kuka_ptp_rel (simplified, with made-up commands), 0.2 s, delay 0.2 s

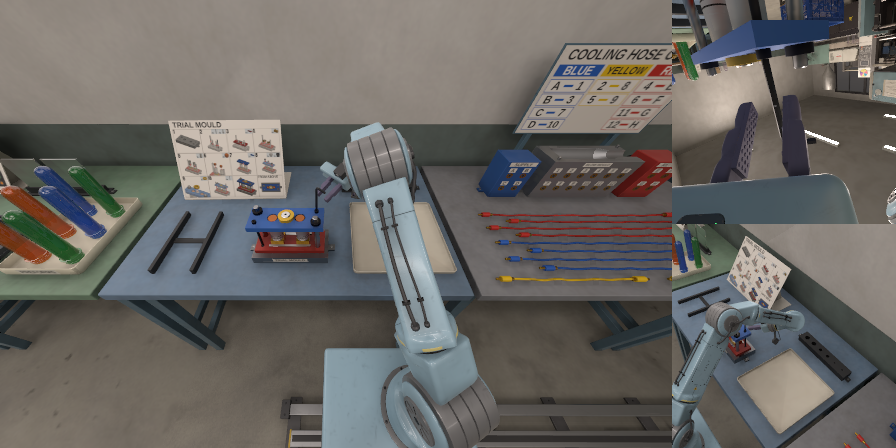R joints -26 44 -30 83 -6 156 145, 516 211 199, -64 66 -39, -70 -71 -5, 24. Torso joints 430. Base. Head 0 47. Camera 20 185 617, 68 0 -73, 0 -100 0

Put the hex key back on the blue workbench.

PTP_REL {A1 -1.06, A2 -0.18, A3 -0.19, A4 1.19, A5 0.97, A6 -0.16, A7 -0.27}
GRIP(17.0)
